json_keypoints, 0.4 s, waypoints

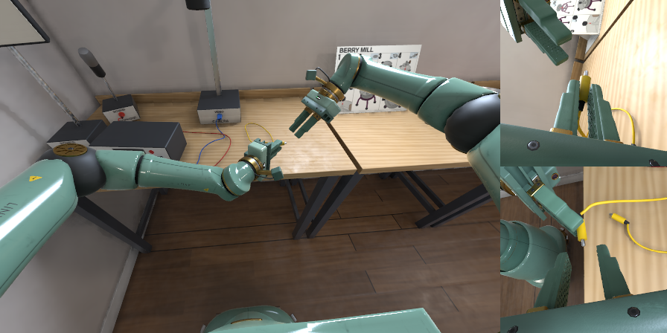R 582 -192 157, -21 64 -74, 98 16 -14, 29. L 558 -131 121, 71 -70 -10, -15 -1 -99, 11. Base. Head -5 48. Camera 158 -7 478, 67 -6 -74, -9 -100 0
{"right": {"points": [607.4, -268.8, 245.5, 558.1, -195.6, 160.6, 606.4, -187.5, 153.8]}, "left": {"points": [472.9, -47.3, 132.8, 555.4, -131.5, 105.5, 560.1, -131.2, 136.1]}, "base": [0.0, 0.0, 0.000], "head": [-0.091, 0.839]}

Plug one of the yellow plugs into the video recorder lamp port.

{"right": {"points": [609.9, -276.9, 255.9, 560.4, -203.9, 170.9, 608.7, -195.8, 164.1]}, "left": {"points": [413.8, 74.3, 114.1, 516.8, 15.0, 95.2, 521.8, 21.2, 113.6]}}
